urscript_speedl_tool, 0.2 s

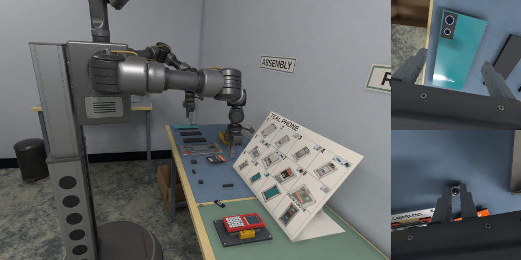R 206 482 954, 0 100 0, 25 0 -97, 14. L -16 436 1357, 0 100 -1, 26 -1 -97, 88. Base. Camera 500, 2 35 93, 100 -6 0

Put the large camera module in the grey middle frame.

speedl(in_tool([-0.036, -0.081, -0.118, 0.00, 0.00, 0.00]), a=5) # right
rq_move(229) # right
speedl(in_tool([0.000, 0.000, 0.000, 0.00, 0.00, 0.00]), a=5) # left
rq_move(50) # left
set_base([0.000, 0.000, 0.00])
